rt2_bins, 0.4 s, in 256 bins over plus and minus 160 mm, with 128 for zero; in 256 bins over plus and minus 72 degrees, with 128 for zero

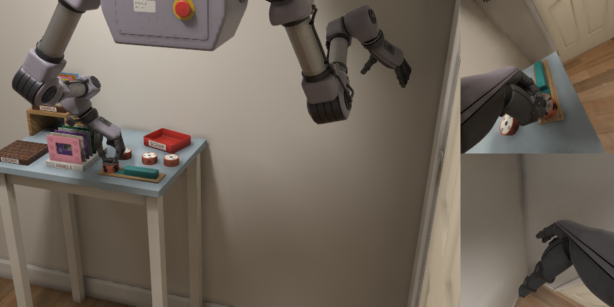R 536 -443 341, 46 15 -87, 13 -99 -10, 96, tips 15 -12 123, 26 105 124, 5 106 125, -16 106 122, -40 102 103. L 307 373 47, 0 0 -100, -23 97 0, 16, tips 15 -31 123, 22 -64 125, 5 -60 125, -12 -43 56, -28 -40 50. Base. Camera -1211 -495 816, 88 27 -40, 29 -96 1

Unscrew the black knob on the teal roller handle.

0 128 128 128 128 128 128 0 128 128 128 128 128 128 128 128 128 128 128 128 128 128 128 128 129 129 129 128 193 251 126 141 136 128 121 131 128 122 131 128 128 128 128 128 128 128 128 128
